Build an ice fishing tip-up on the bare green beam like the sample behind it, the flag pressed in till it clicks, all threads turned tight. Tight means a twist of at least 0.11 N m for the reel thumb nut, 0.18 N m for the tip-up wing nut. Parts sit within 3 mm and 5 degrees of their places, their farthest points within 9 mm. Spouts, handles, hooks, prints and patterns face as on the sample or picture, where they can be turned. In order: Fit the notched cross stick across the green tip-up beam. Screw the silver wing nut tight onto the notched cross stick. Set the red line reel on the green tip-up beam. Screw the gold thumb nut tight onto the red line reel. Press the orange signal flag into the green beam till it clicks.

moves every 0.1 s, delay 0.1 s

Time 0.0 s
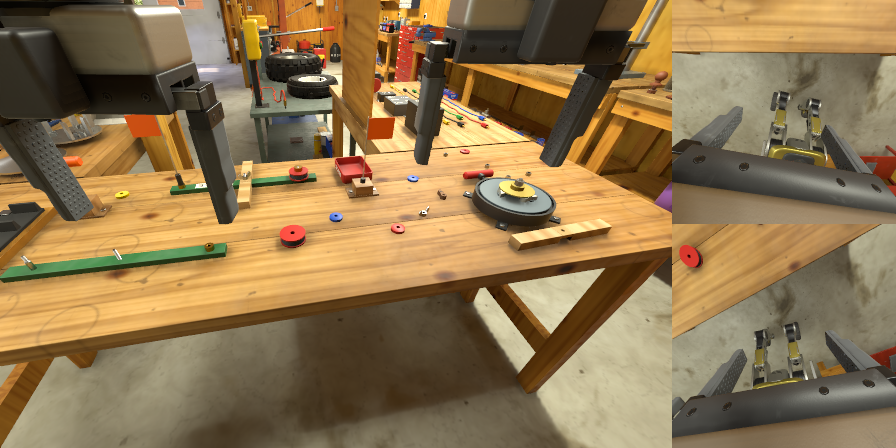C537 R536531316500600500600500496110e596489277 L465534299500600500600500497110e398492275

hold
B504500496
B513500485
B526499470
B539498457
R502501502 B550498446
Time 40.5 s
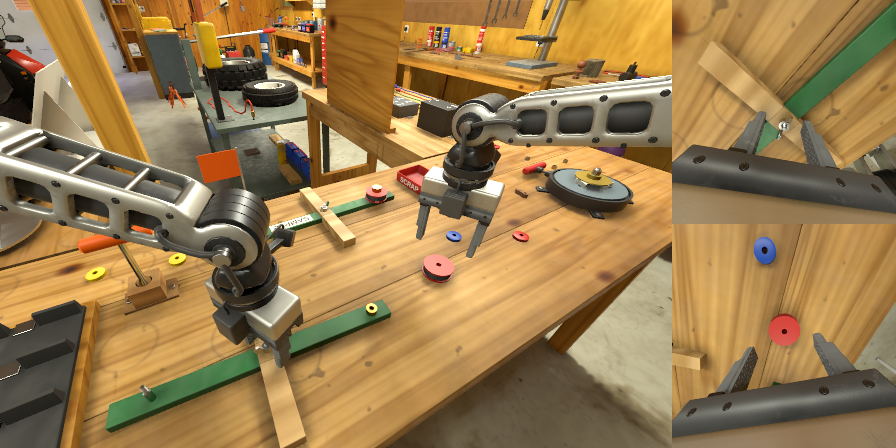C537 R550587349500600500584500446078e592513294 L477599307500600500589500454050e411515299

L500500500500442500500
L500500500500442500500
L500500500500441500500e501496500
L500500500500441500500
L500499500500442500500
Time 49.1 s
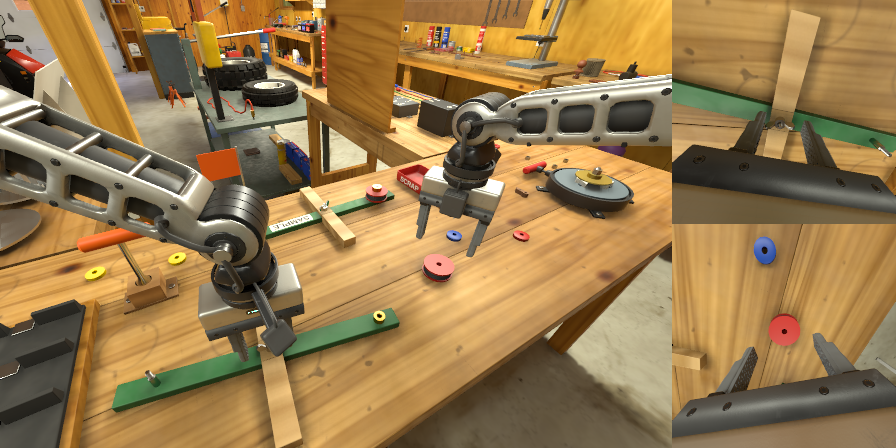C537 R550586349500600500584500446078e592513294 L477598307500600500410499456050e416506298

L500500500500442500500e507491498
L501500500500455500460
L500499500500478500460
L500500500500495500460
L500500500500500500479
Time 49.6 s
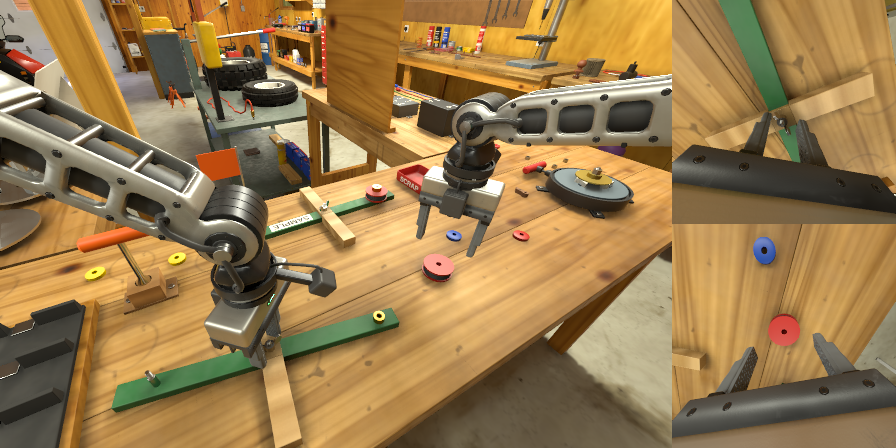C537 R550587349500600500584500446078e592513294 L477598307500600500475500403022e418502297

hold
hold
L500500500500513500500
L500501500500535500500
L500501500500549500500
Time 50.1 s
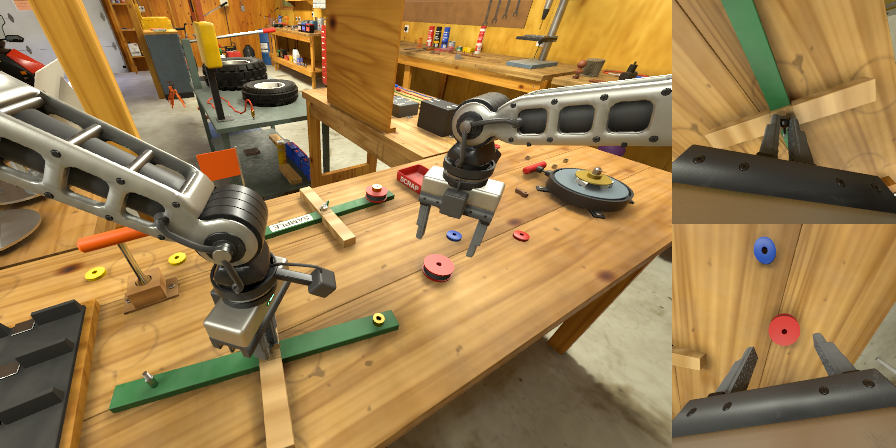C537 R550586349500600500584500446078e592513294 L477598307500600500468500405013e418502297

L500501500500554500500
L500501499500555500500e496505501
L499502499500555500500
L499502499500554500500
L499502500500554500500
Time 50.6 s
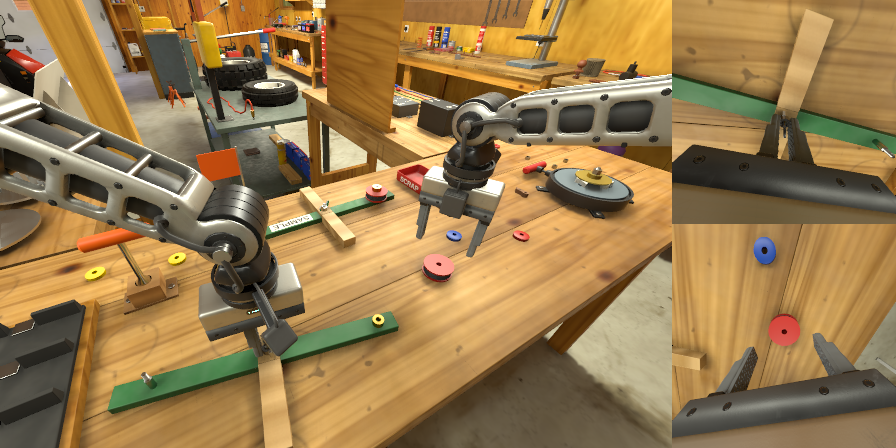C537 R550587349500600500584500446078e592513294 L477598307500600500403500475013e415506298

L499502500500555500500e498505501
L499502500500555500500
L499503500500555500500
L499503500500555500500e498505501
L499503500500555500500
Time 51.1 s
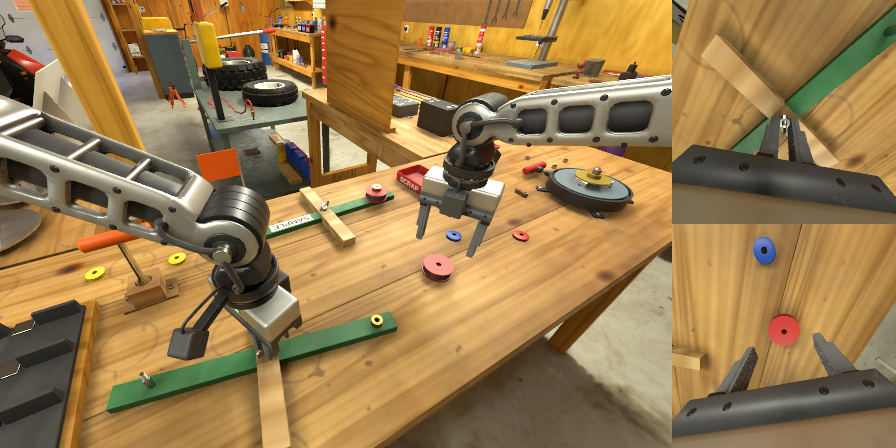C537 R550587349500600500584500446078e592513294 L477598307500600500429500571013e413509298

L498503501500555500500
L498504501500554500500e498505501
L499504501500554500500e499504501
L499504501500555500500e499505501
L499504502500555500500e499506501
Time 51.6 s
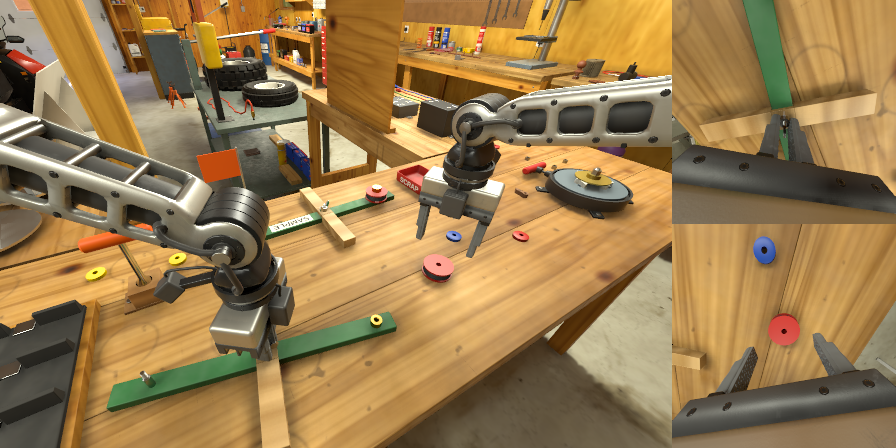C537 R550587349500600500584500446078e592513295 L477598306500600500524500597013e412511299

L499504502500555500500e498505501
L499505502500555500500e498505501
L500505502500551500500e500505502
L500505502500545500500e500505502
L500505502500539500500e501505502
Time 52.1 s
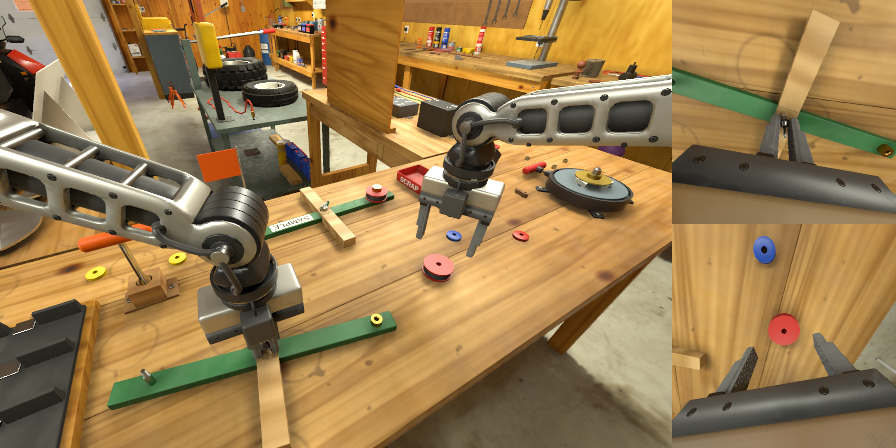C537 R550586349500600500584500446078e592513295 L477598306500600500597500522013e411514299

L501505502500533500500e501504502
L501504502500529500500e500502501
L501504502500527499500
L501504502500521499500
L501504501500511500500
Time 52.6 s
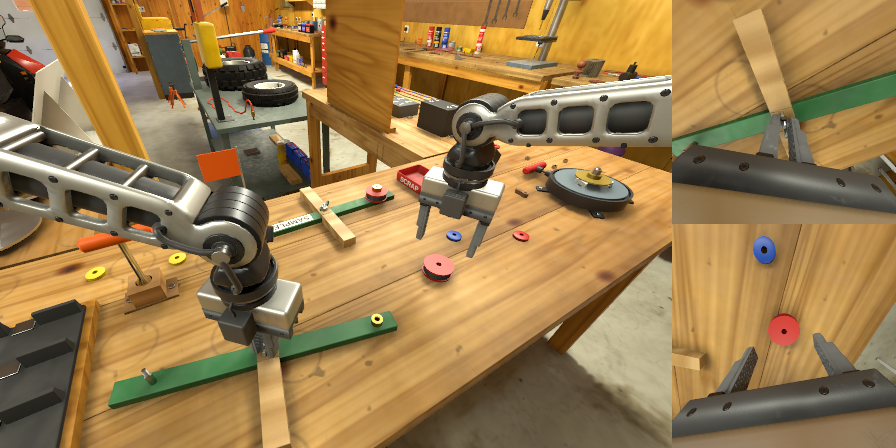C537 R550587349500600500584500446078e592513295 L476598306500600499595500470013e411514299

hold
L501504501
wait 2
L501503501
L501502501501500499531
hold
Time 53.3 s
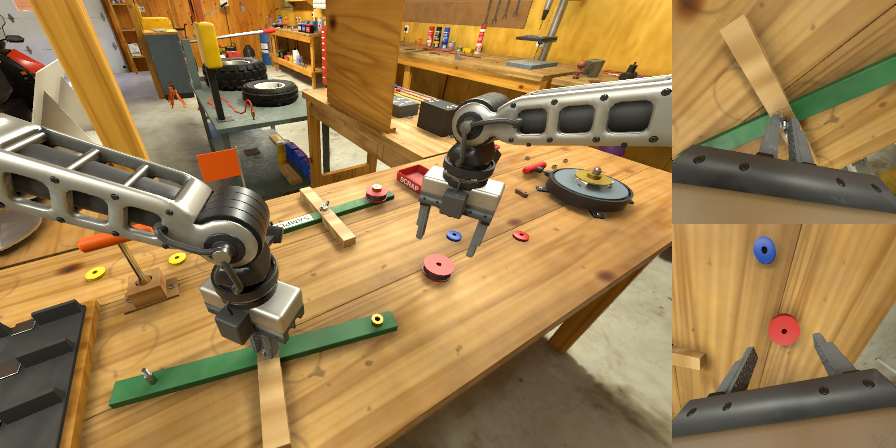C537 R550586349500600500584500446078e592513294 L476598306500600500592500461013e411514299

L501502501500500500500
hold
R500500500500505500500 L500494500
R500500500500516500500 L500483500
R500500500500518500500 L493472500500494500500
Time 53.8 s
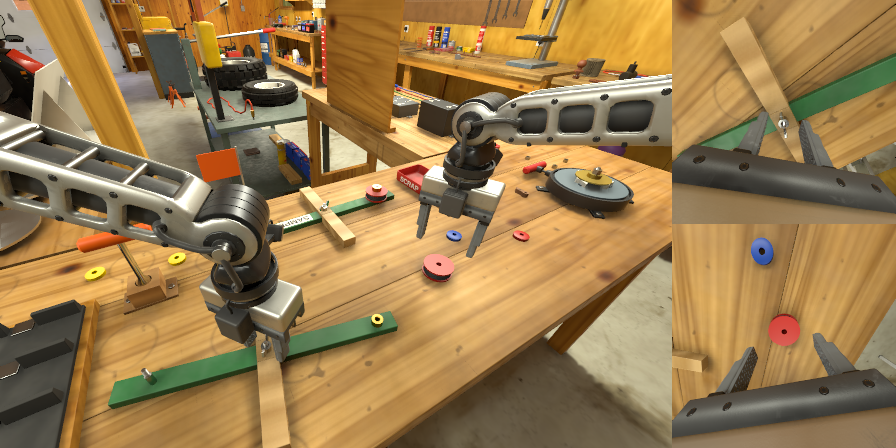C537 R550587349500600500580500440078e592513294 L477596306500600500592500461044e411514298

L481464501500484500500
L465468502500473500497e465486469
L451478503500465500500e457495461
L442488504500461500500e456507457
L440495504500458500500e457515454
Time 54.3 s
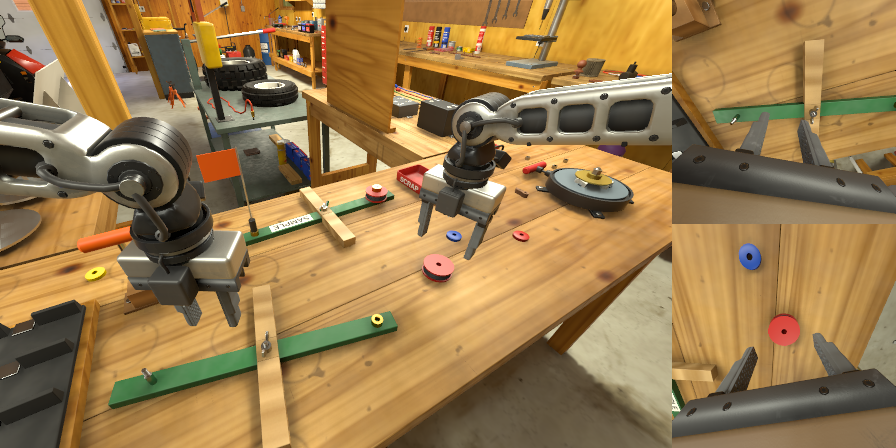C537 R550587349500600500572500431078e592512294 L459581308500600500600500505041e396508285

L440499503500456501500e462523455
L441500503500456501500e469531458
L442500504500456501500e475529459
L443501504499455501500
L444501504499455501500
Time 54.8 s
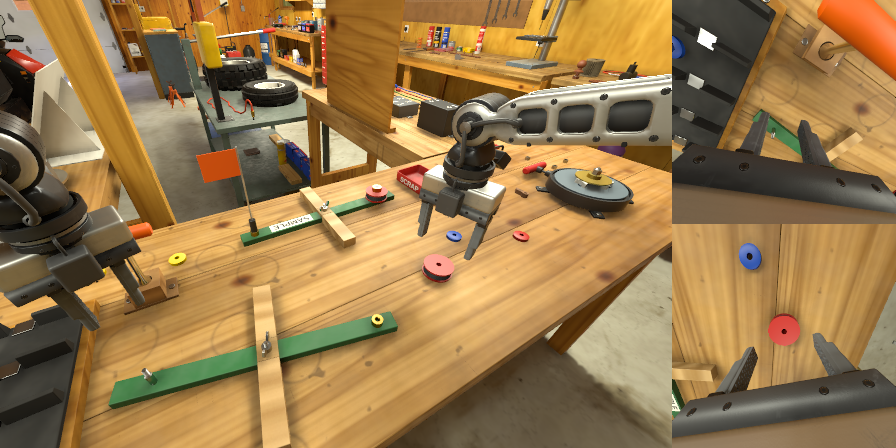C537 R550587349500600499572500431078e592513294 L427580309501600500564499577041e377522260

L445501504500455501500
L445500504500455501500
L444500504500455502500
L444500504500455502500
L444500503500455501500
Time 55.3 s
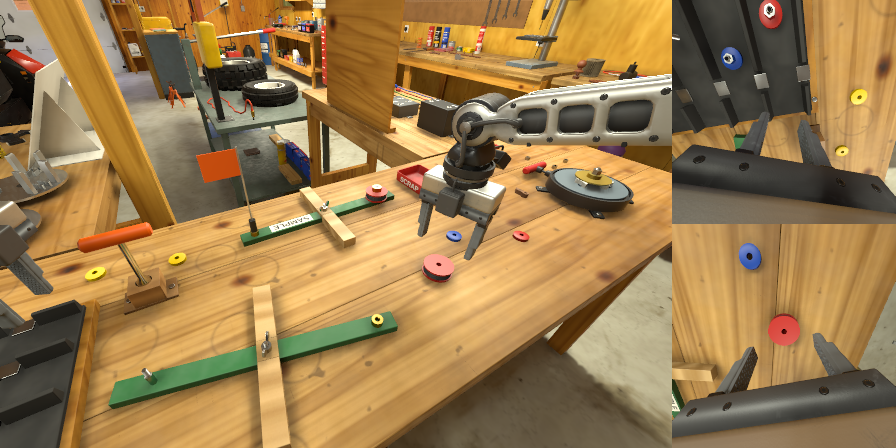C537 R550587349500600499572500431078e592513294 L394581311500600500475500597041e372534243

L443500504500456501500
L442501504500456501500
L440501504500456501500
L439502504500457501500
L440503505500460501500
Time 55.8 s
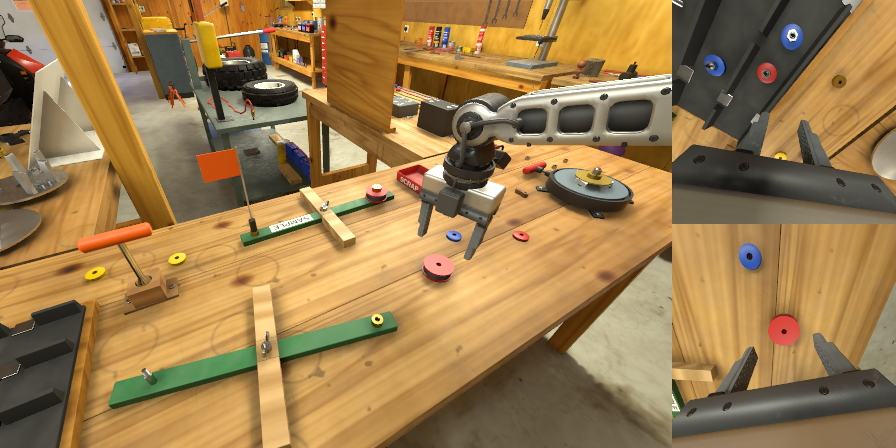C537 R550587349500600500572500431078e592513294 L365581313501600500415501553041e372535241

L442506505500464501500
L452510504500470502500
L468514503500479502500
L482512502500488501500
hold
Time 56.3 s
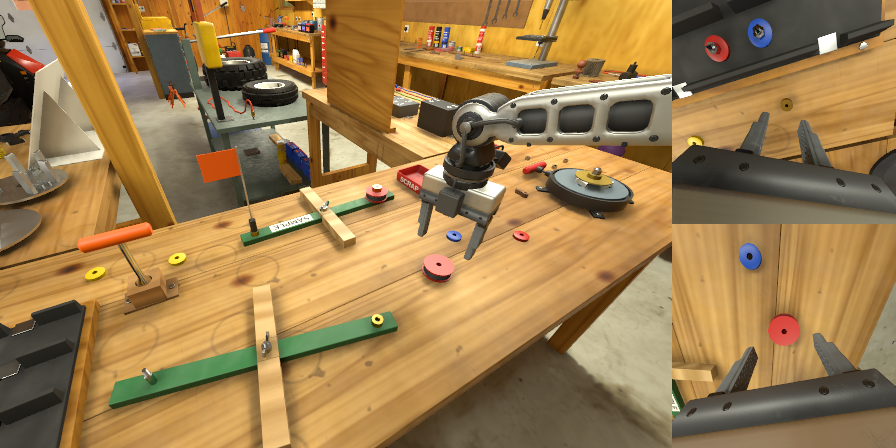C537 R550587349500600500572500431078e592513294 L341586314501600499400501500041e373532249

L498501501
L500500501500500501500
L500500501
hold
R500505500
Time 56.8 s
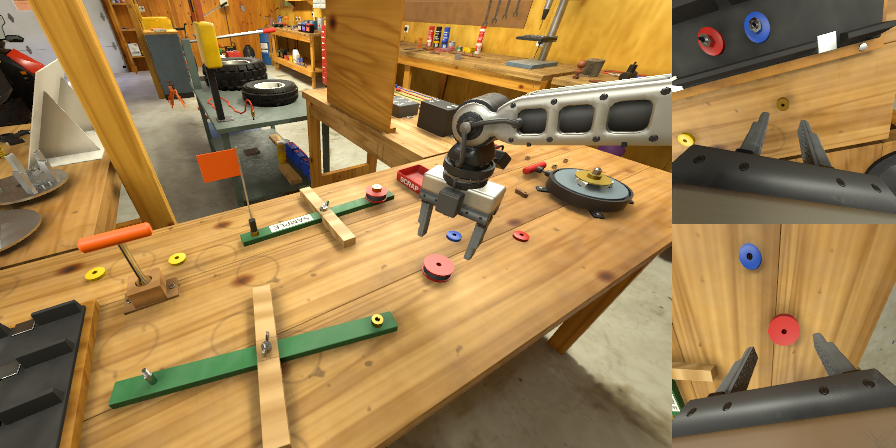C537 R550587349500600500572500431078e592513294 L340587314500600500400500498041e373531250

R501514500
R501523501501500500500
R501531501
R501531500
R500525500
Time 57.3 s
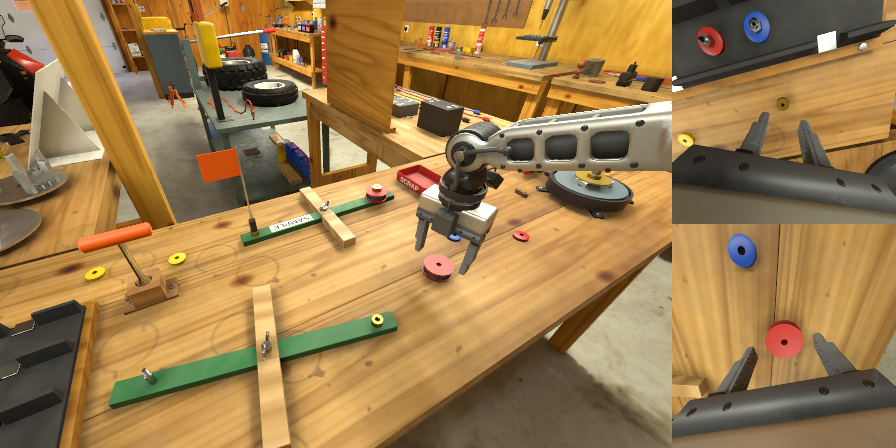C537 R550598349500600500572500431078e592517296 L340587314500600500400500498041e373531250

R500515500
R500506500
hold
hold
R500500500500500500460
R500500500500500500460
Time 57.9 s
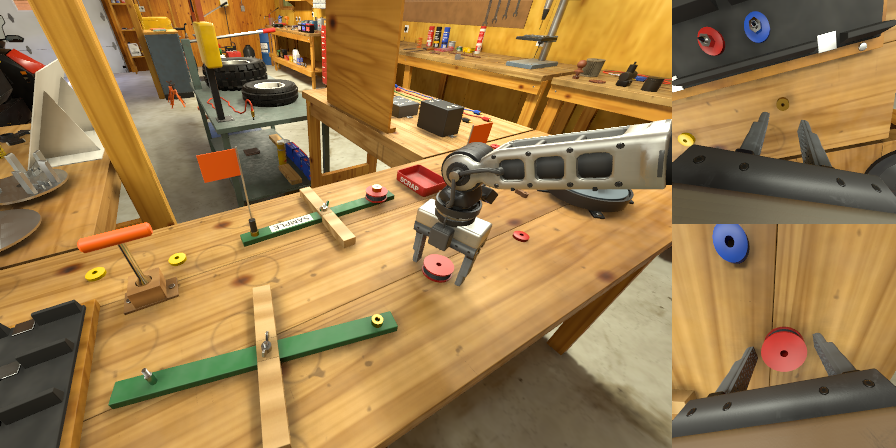C537 R550603349500600500572500431078e591521297 L340587314500600500400500498041e373531250

R500500500500500500460
R500500500500500500490
R500500500500500500490
R500500500500500500490
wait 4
R500491500e499493499 L500500500500486500500
R500482500e500488497 L500500500500471500500
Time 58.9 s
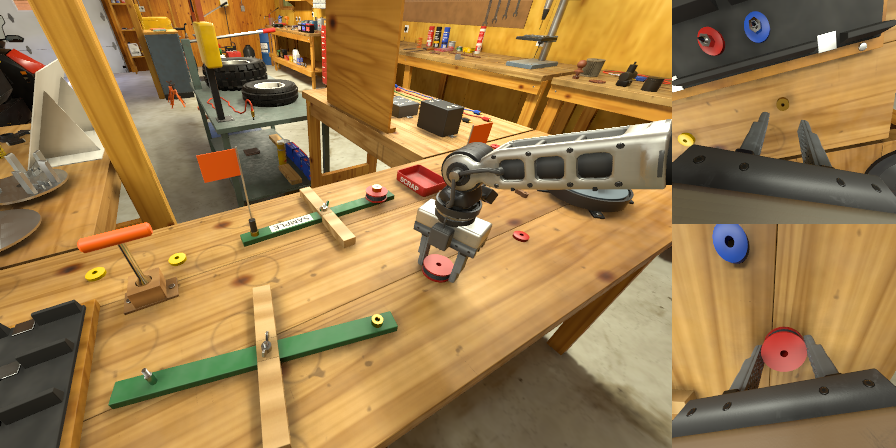C537 R550603349500600500572500431054e591521297 L340587314500600499400500495041e373531250

R500472500 L500500500501466500500
R500465500 L500500500500466500500
R500461500 L500500500500465500500e501497500
R500463500 L500500500500468500500
R500470500 L500500500500480500500
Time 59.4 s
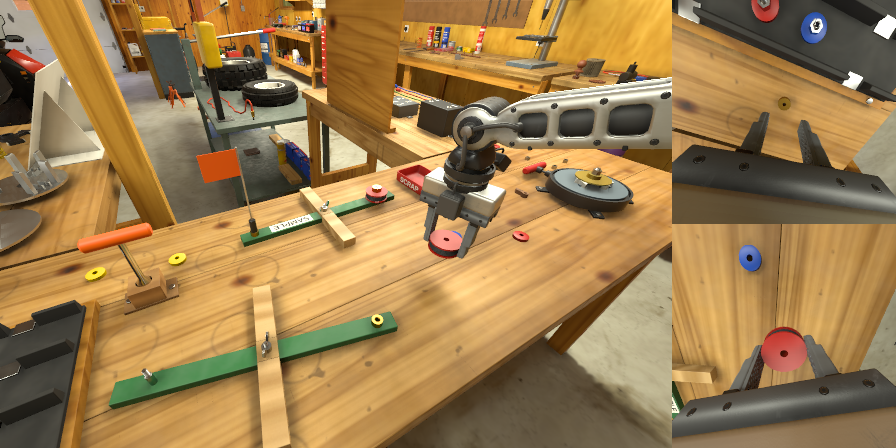C537 R550586349500600501572500431054e592513294 L340587315500600500423500436041e373532250

R500479500
R500489500
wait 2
R500500500
L500501500
L502509498
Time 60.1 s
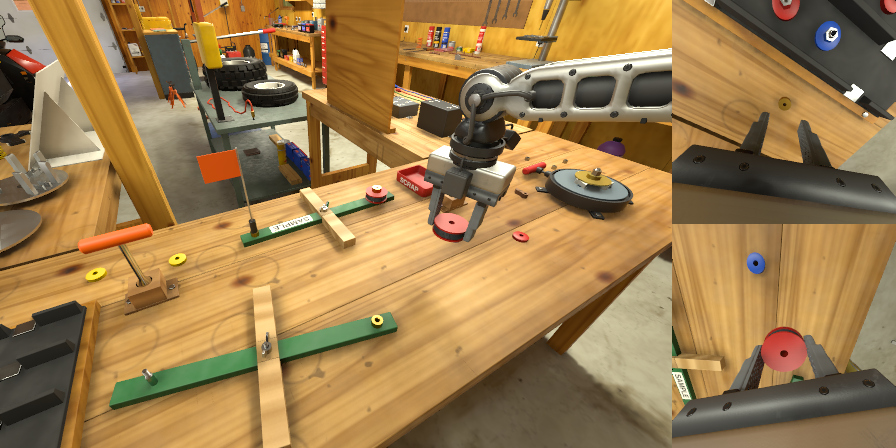C537 R550578349500600500572500431054e593509293 L340587315500600500431500428041e373531250

L503519497
L502529498
L501533499
L500529499
L500520500
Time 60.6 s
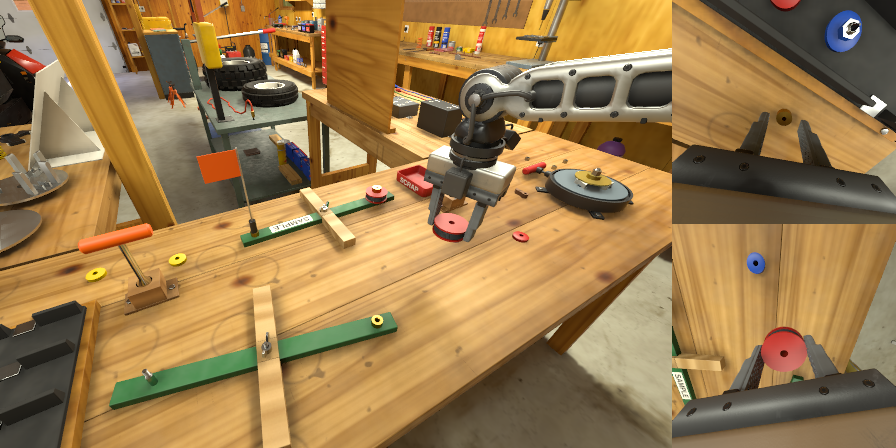C537 R550578349500600500572500431054e593509293 L341600313500600499431500428041e373533250

L500510500
hold
hold
L500500500501500500460
hold
hold
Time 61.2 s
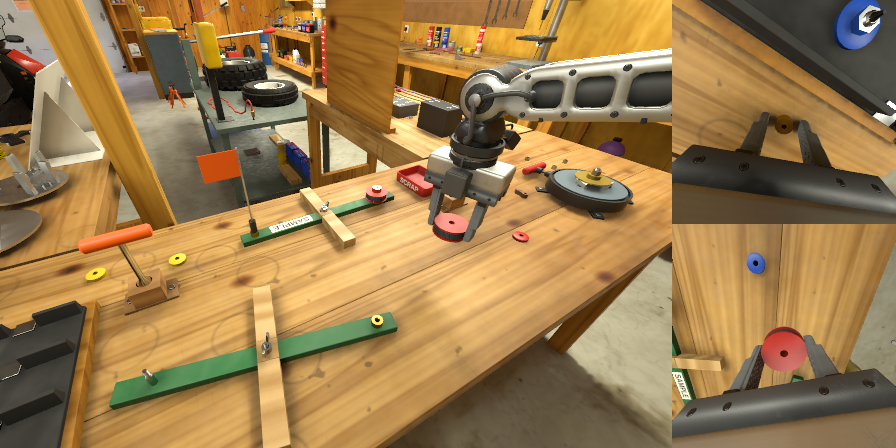C537 R550578349500600500572500431054e593509293 L341604314500600500431500428037e373534251

hold
hold
hold
R489500495500498500500 L500487500
R477500490500496500500 L501473500500502500500
R464499485500493500500 L507462499499506500500
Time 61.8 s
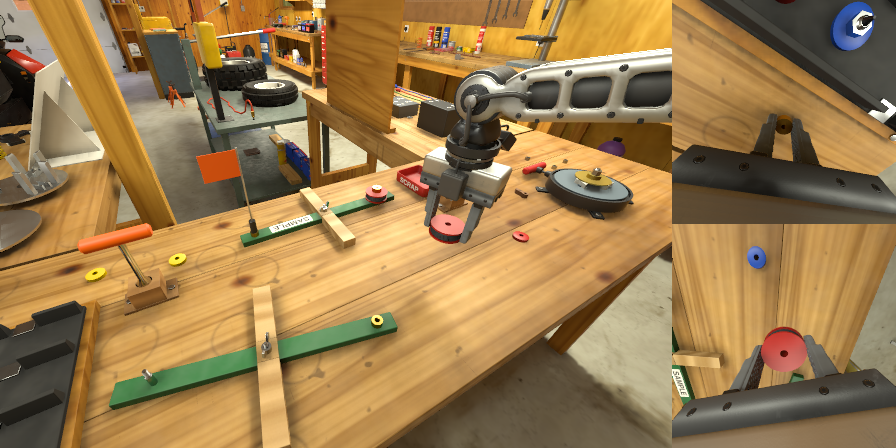C537 R547579348500600500574500433054e592509293 L341600314500600501430500428022e373534250

R455499482500490501500e480493506 L515455498499511500500
R452500480500489501500 L527457496500513500500
R452500479500488500500 L537464494500515500500
R451500479500487500500 L545472494499516500500
R450500480500487500500 L551480494499517499500
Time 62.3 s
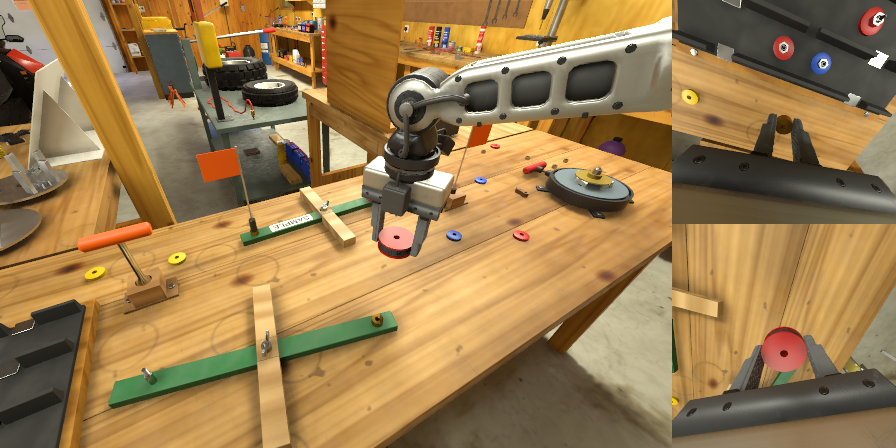C537 R522578338500600501586500449054e581506297 L355578312499600501416500446022e372534243

R450500480500487500500e466497508 L553485496499517499500
R451500479500487501500e465497506 L554487499500518499500
R452500480500488501500 L555488503500518499500
R454500481500489500500 L555488506499518499500
R462500484500492500500 L554488510499518499500
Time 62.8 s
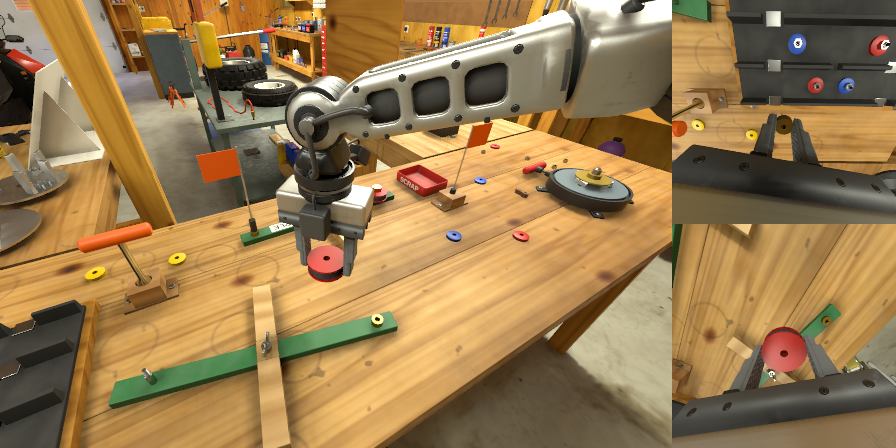C537 R495578326500600500596500471054e563505301 L383570311499600501403499476022e372534241

R472500489500495500500 L553488513500518499500
R485500494 L552488516500517499500e508478530
R495500498500499501500 L551488519500516500500
L550487521500515500500
L548489520500514499500
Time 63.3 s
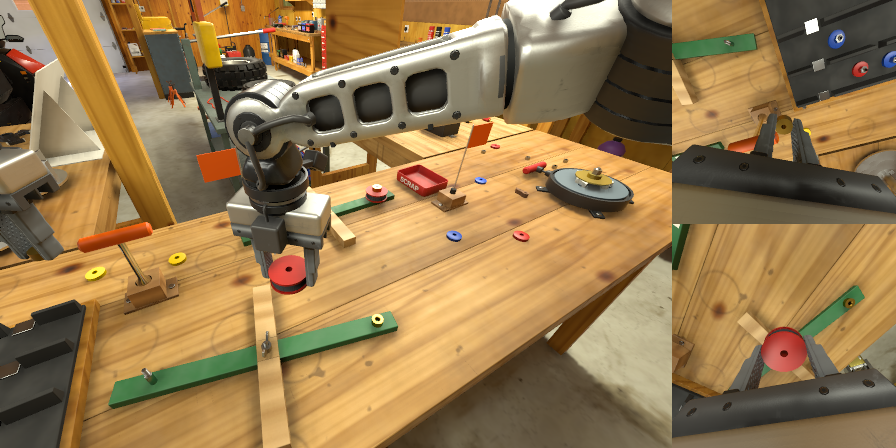C537 R485578322500600500597500477054e552506301 L412563320499600500400499508022e375524257

L538491517500510499500
L528493513500507499500
L515496507
L504499502500501500500
hold
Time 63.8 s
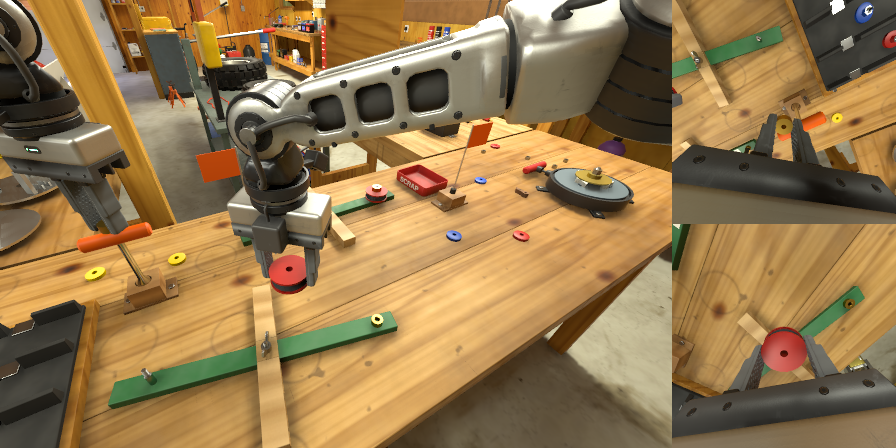C537 R485578322499600500597501477054e552506301 L427559326500600500403500522022e383516271

hold
hold
B499500507
B498500521
B497500536
L499499499 B497500549
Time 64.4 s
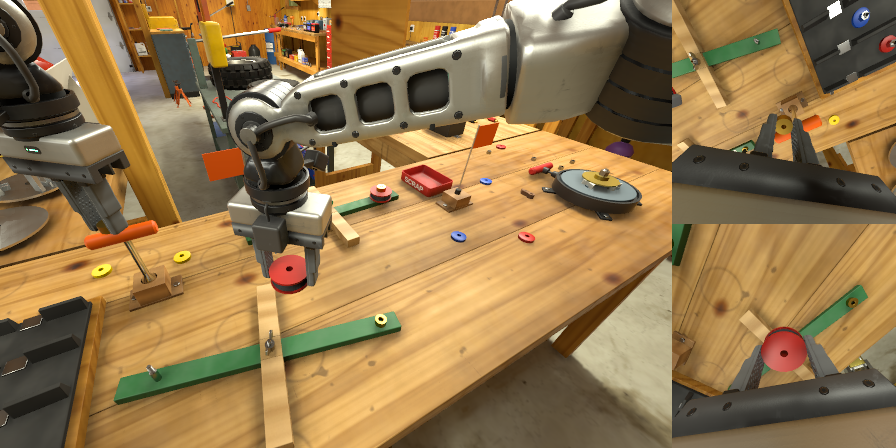C537 R485578322499600500597501477054e552506301 L427559326500600500403500522022e382516271

L499499499 B496500559
R499499500 B495500566
R499499499 L499500499 B494499570
B494499571
B495500569
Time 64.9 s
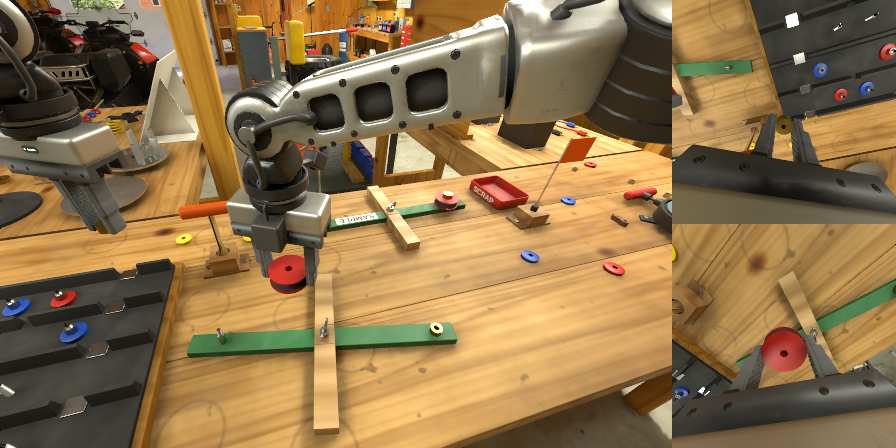C537 R485578322500600500597500477054e552506301 L427559326500600500403500522022e383517271

B495500564
B496500555
L501500500 B497500544
B498500531
L501500501 B498500517
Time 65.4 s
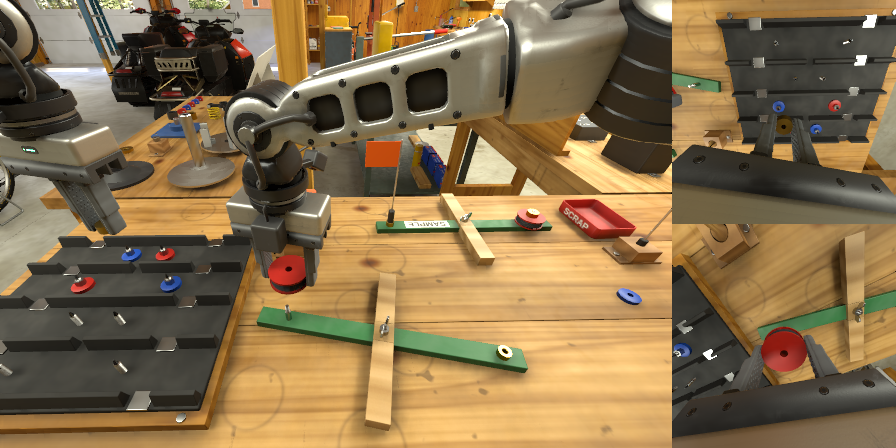C537 R485578322500600501597500477054e551506301 L427559326500600500403500522022e382517270

R502500501 L502500501
hold
hold
hold
R499500499
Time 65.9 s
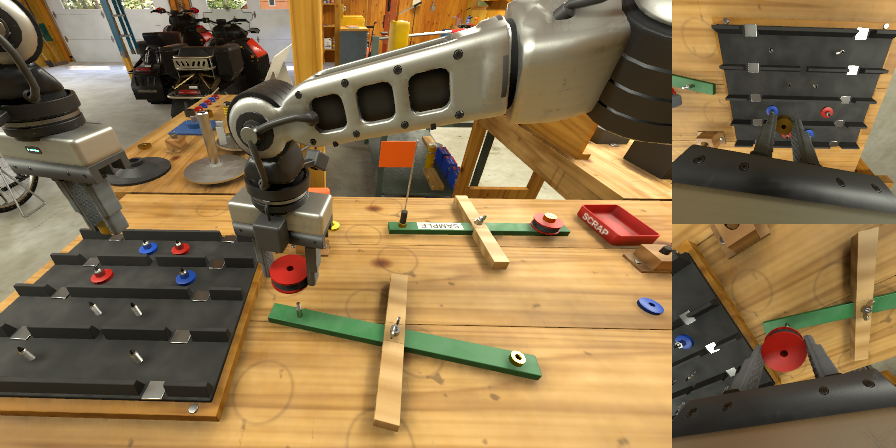C537 R485578322499600500597501477054e552506301 L427559326500600500403500522022e383516271

L500499500
hold
hold
hold
R501508500
R501517500
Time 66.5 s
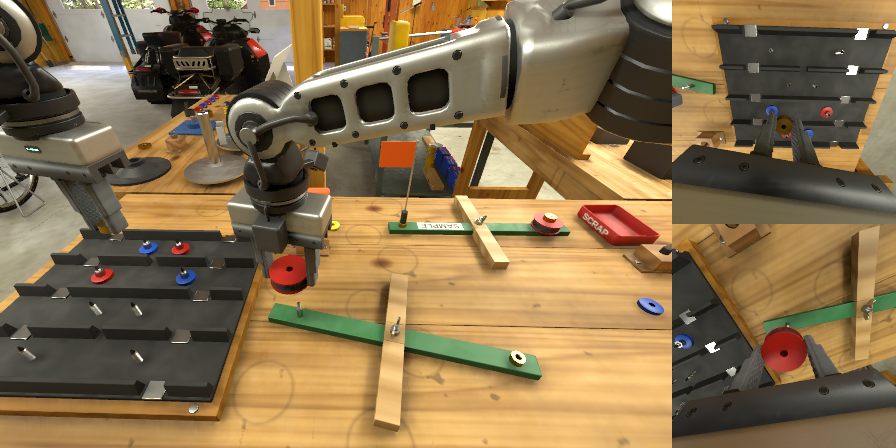C537 R485579322499600500597501477054e552507301 L427559327500600500403500522022e383516271

R502520501
R501518501
R501511500
R500503500500500499500
R500500500
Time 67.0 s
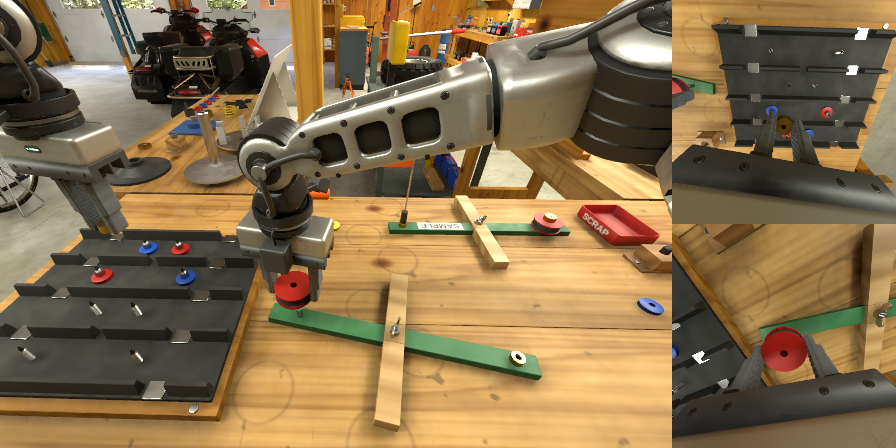C537 R486587322500600500597500477054e552510303 L427559326500600500403500522022e383516271

hold
R501501500
R502505499
R503511498499500501500
R503515499
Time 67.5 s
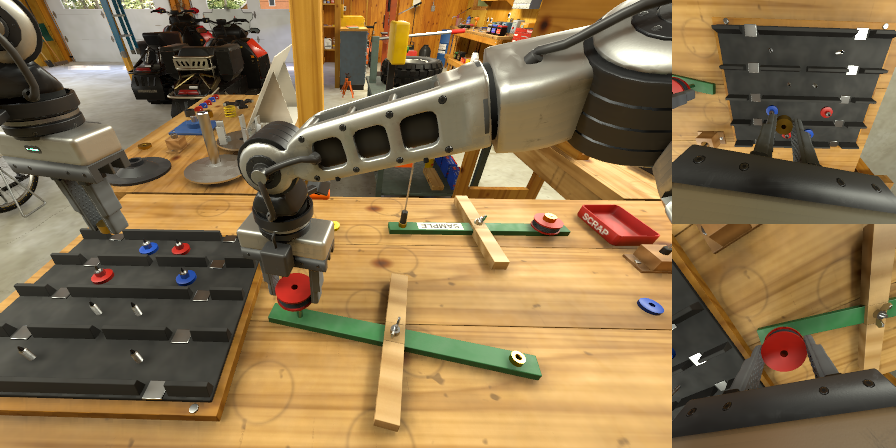C537 R486589322500600500597500477054e552511303 L427559326500600500403500522022e383516271

R502517500
R500517500
R499516500
R500515500
R500514500
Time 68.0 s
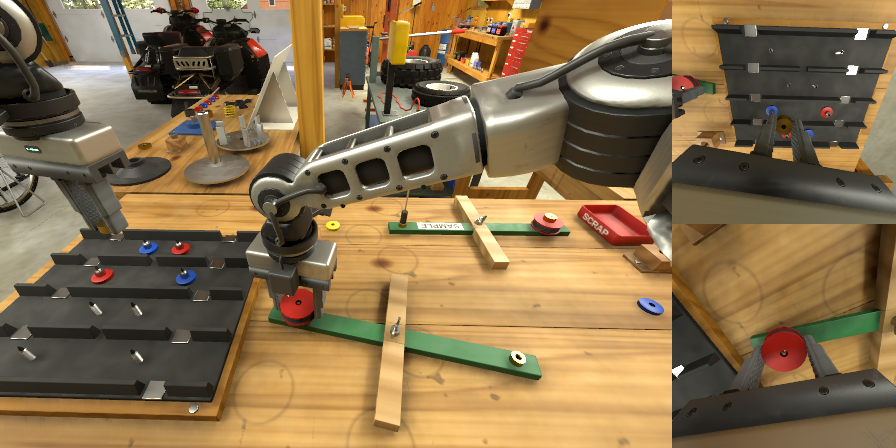C537 R487597322500600499597500477055e552515304 L427559326500600500403500522022e383516271

R500508500
hold
hold
R500501500500500500518
hold
hold
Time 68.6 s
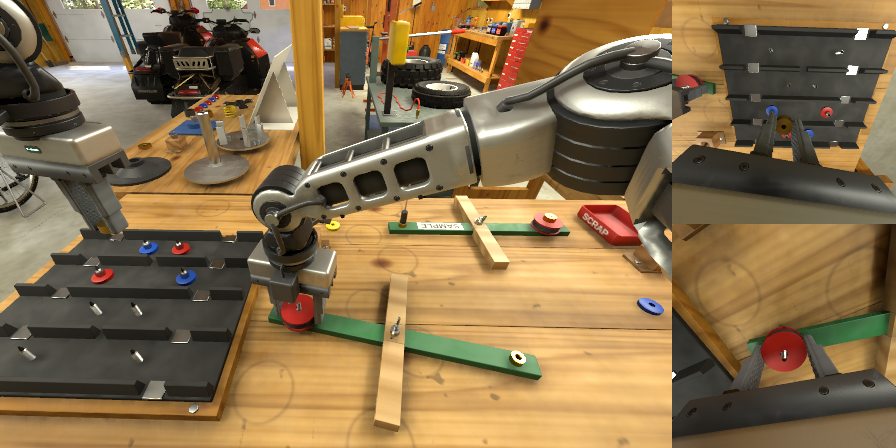C537 R487600322500600500597500477059e551517305 L427559327500600500403500522022e383516271

hold
R500494500 L505502499
R500482500 L515505499
R505471499500504500500e507480495 L527509498
R513462497500512500500e515472492 L537512497
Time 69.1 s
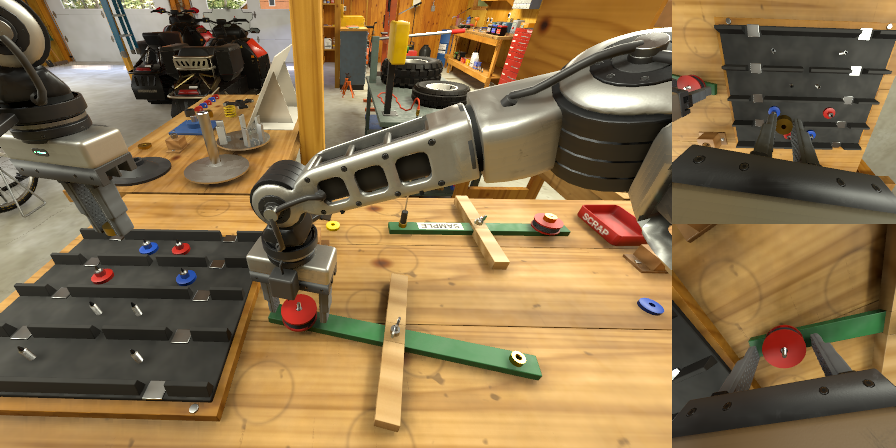C537 R487597322500600500597500477073e552516304 L430560326500600500403500522022e384516272

R526465494500521500480e526472490 L543515496
R539475491500528500500e537475488 L546516496
R547486490499532500500e542478486 L546517497
R551492489499535500500 L546516497
R551496488500537499500 L546516496
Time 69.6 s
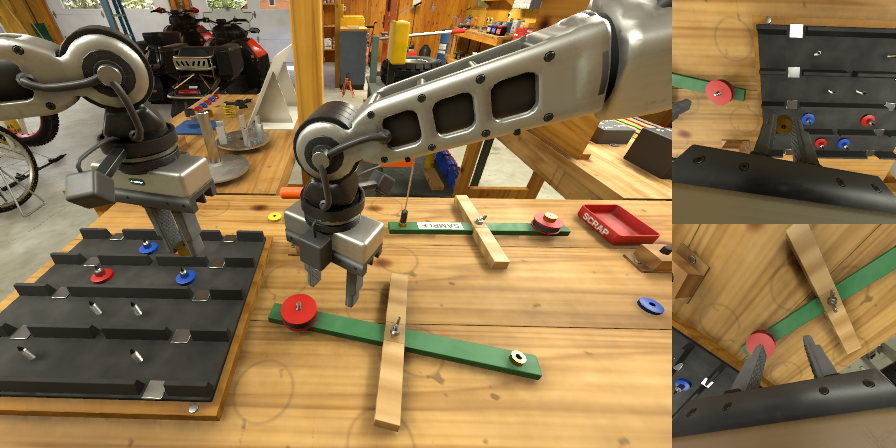C537 R506581318499600500575500434053e573500296 L455569324499600500403499522022e396513287

R551499487500537499500 L546516496
R551501488499537500500 L545517497
R551502488499537500500 L544518497e535500522
R550505488500535499500e543506475 L539516497
R549509488500532499500e548522477 L529514497
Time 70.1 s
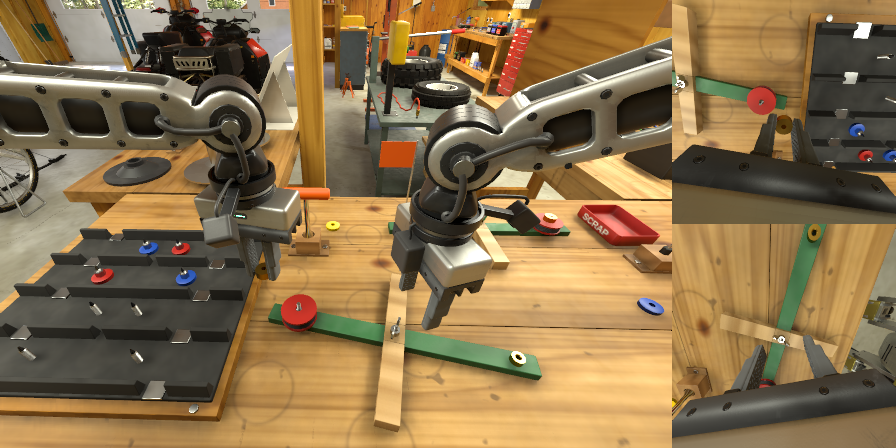C537 R531581312499600500521500402053e592496286 L478578323499600500403499522022e411513298

R541513491499526500500e543529481 L517509499
R527517494499519500500e528527488 L507504500
R514514496500511499500e514518495
R506507499500505499500e505508499
hold
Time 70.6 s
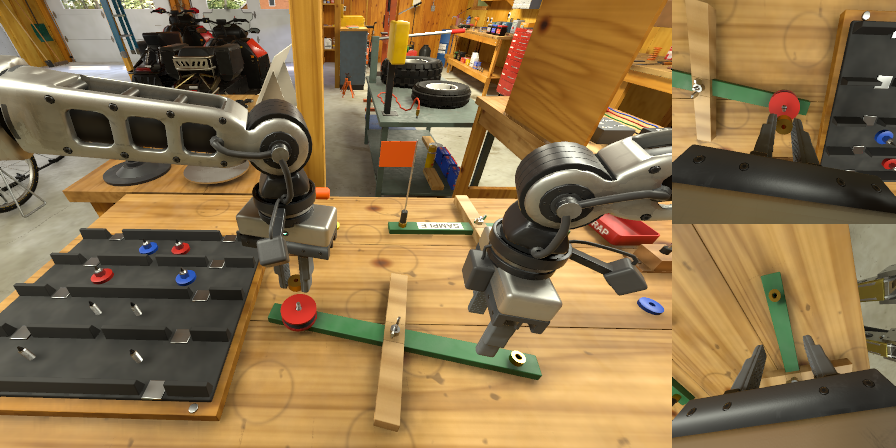C537 R550588307499600500478499402053e611508277 L487582322500600500403500522022e419514302

R500500500
hold
R499504500 L499504500
R500512500e502512504 L499512499
R500521500501500499500e502519507 L500518499
R500528500e499517509 L501520500
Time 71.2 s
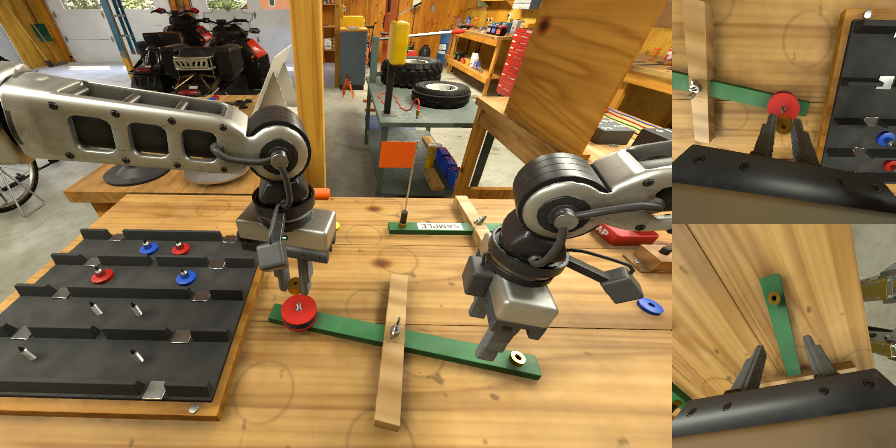C537 R550591307500600499477499403053e611511278 L486585322500600500403500522022e419515303

R500528500e497512509 L500519500
R500522500e500513506 L500518500
R500513500e501511503 L500514500
R501505500
R500501500
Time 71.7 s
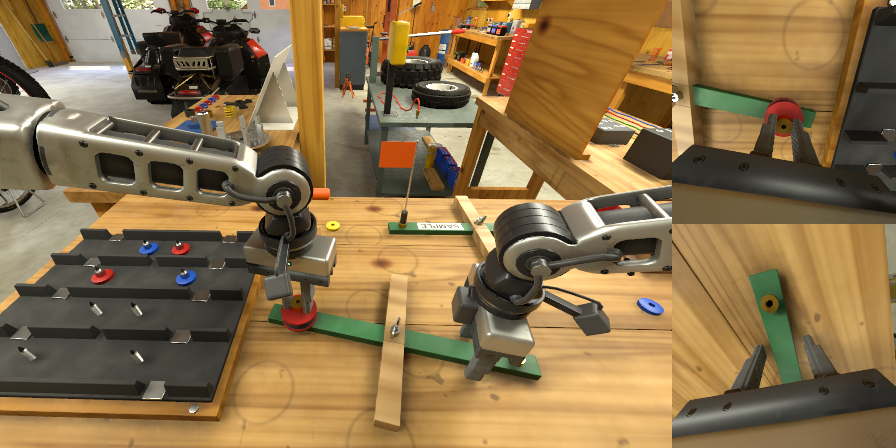C537 R550603307501600500477500403053e610518282 L487594322500600500403500523022e419520304

hold
hold
R500500500500500500473 L499501501500523500500
L499501501500545500500
L500502501500553500500
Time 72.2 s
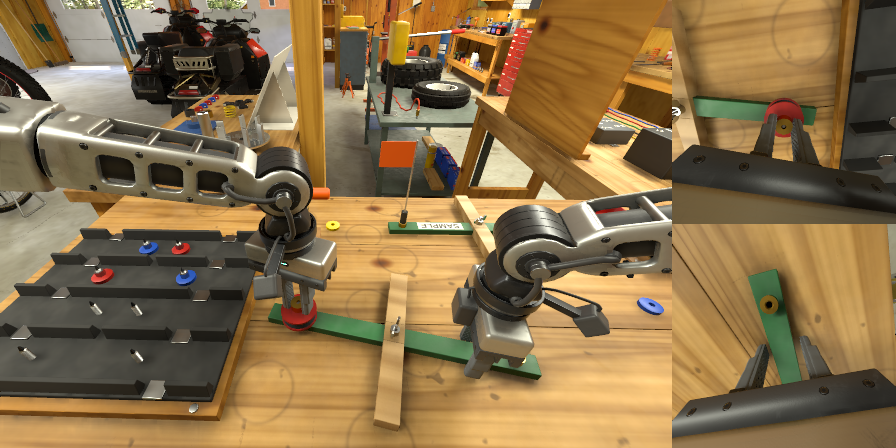C537 R550603307500600500477501403031e611519282 L487594322500600500410500544022e419520304

L500502501500554500500
L500502500500554500500e499502500
L500502500500554500500
L500502500500555500500
L500502500500555500500
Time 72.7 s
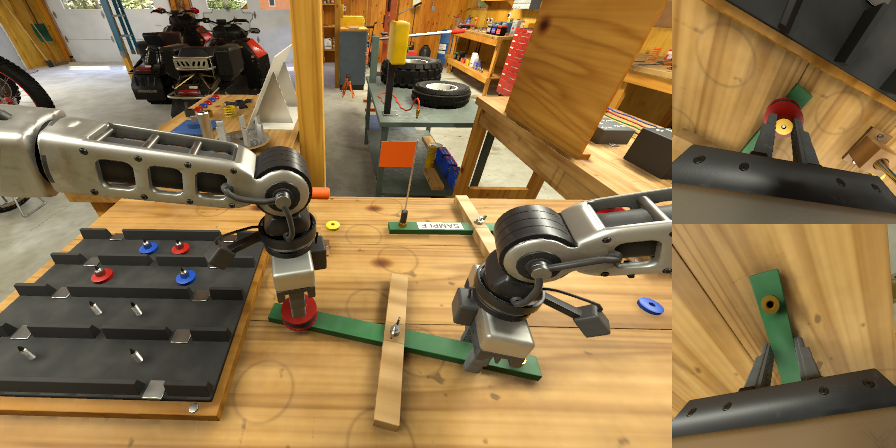C537 R550603307500600501477501403030e611519282 L486594322500600500489500599022e419522304

L501502500500554500500
L501502500500554500500e499500500
L501502499500554500500
L500502499500554500500
L500502499500555500500
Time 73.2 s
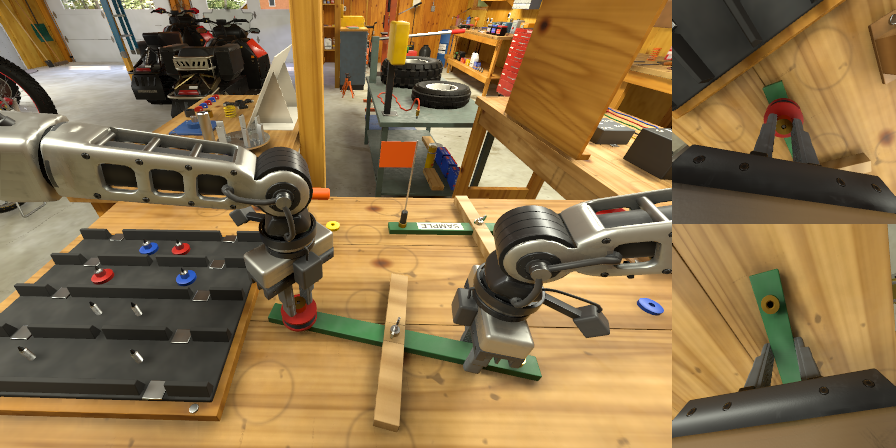C537 R550603307501600501477501403030e611519282 L487594322500600500579500562022e418524304

L500502499500555500500
L500502499500554500500
L500502499500554500500e500501500
L500502499500555500500
L500502499500555500500
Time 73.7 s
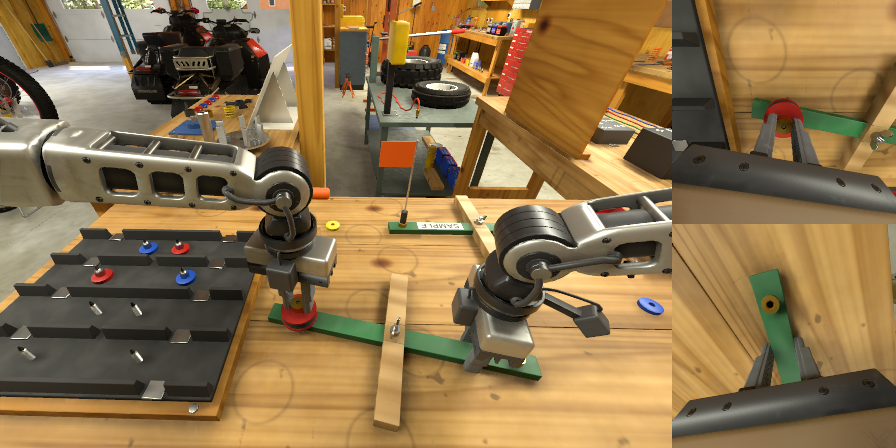C537 R550603307501600501477501403030e611518282 L487594322500600500594500466022e418526305

L499502499500554500500
L499502499500550500500
L499502499500532500500
hold
hold
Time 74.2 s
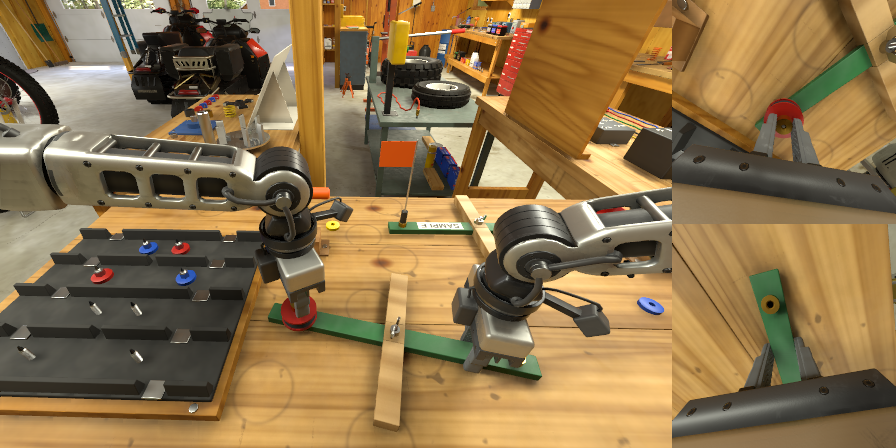C537 R550603307501600501477501403030e611518282 L487594322500600500542500409022e418527305

hold
L499502499500501500513
hold
hold
hold
L500499500500486500500e501495500
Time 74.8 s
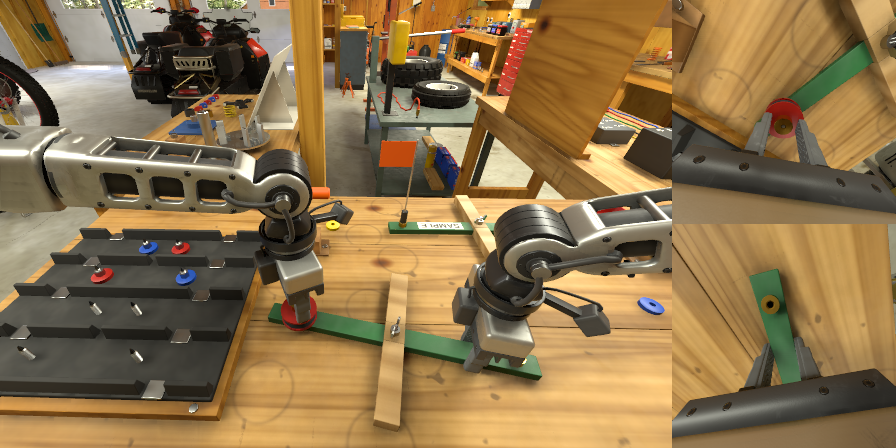C537 R550603307500600500477501403030e611518281 L487595322500600500541500409035e417527304

L500499500500463500500
L500500500500447500500
L500501500499442500500
L500500501499441500500e501497500
L500500500500441500500
